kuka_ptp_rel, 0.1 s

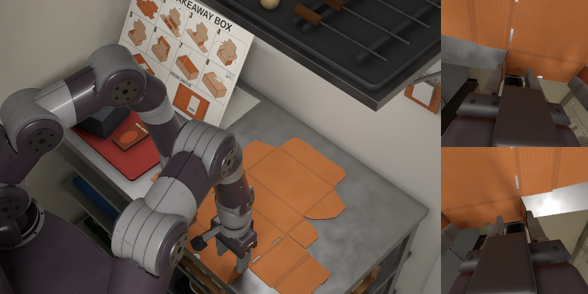R joints -17 31 37 94 1 17 16, 402 -85 55, 0 0 -100, -1 -100 0, 50. L joints -17 37 26 102 1 14 16, 405 84 56, 1 -1 -100, -1 -100 1, 50. Torso joints 803. Base. Camera -163 -623 1311, 46 47 -75, 71 -70 0

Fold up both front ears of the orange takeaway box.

R: PTP_REL {A1 0.34, A2 -0.61, A3 1.59, A4 -1.01, A5 7.69, A6 -0.20, A7 -7.68}
R: GRIP(50.0)
L: PTP_REL {A1 0.26, A2 -0.66, A3 1.93, A4 -1.36, A5 8.51, A6 0.06, A7 -8.50}
L: GRIP(49.9)
